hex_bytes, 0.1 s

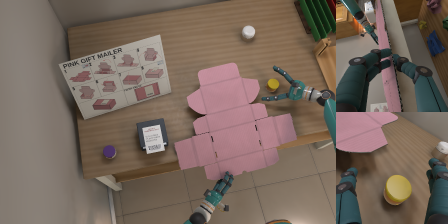R 466 1283 599, -81 37 45, 37 -27 89, 126, tips 0 -75 146, 12 74 147, -12 74 147. L 261 1379 198, 59 6 81, -24 97 11, 0, tips 0 6 145, 12 -9 146, -12 -8 146. Base. Camera 2146, 0 94 34, 100 0 0

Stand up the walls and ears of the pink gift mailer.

8187A88907F57F47CE000800800800800800800800800800800800800800800800FFF800800800800800800800800800800800800
